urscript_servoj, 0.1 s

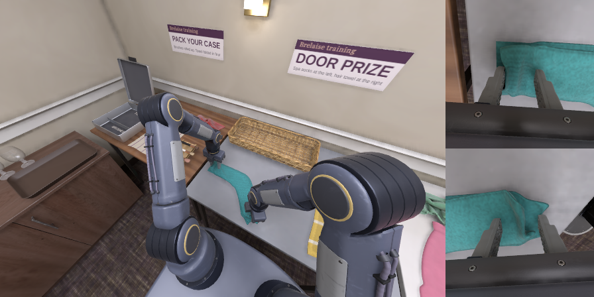R joints -55 51 -15 118 -8 23 107, 312 38 826, 4 3 -100, -83 -56 -5, 47. L joints 17 38 -1 99 -24 40 1, 461 322 826, 0 -6 -100, 1 -100 6, 38. Torso joints 505. Base. Camera 42 40 1518, 59 33 -74, 49 -87 0
servoj([-0.9536, 0.8871, -0.2646, 2.0660, -0.1390, 0.3992, 1.8712]) # right
rq_move(146) # right
servoj([0.2937, 0.6577, -0.0158, 1.7347, -0.4249, 0.7045, 0.0258]) # left
rq_move(166) # left
set_torso([0.505])
set_base([0.000, 0.000, 0.0000])

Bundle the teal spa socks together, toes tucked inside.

servoj([-0.9521, 0.8879, -0.2639, 2.0643, -0.1388, 0.4009, 1.8702]) # right
rq_move(125) # right
servoj([0.2895, 0.6581, -0.0195, 1.7344, -0.4273, 0.7055, 0.0322]) # left
rq_move(143) # left
set_base([0.000, 0.000, 0.0001])
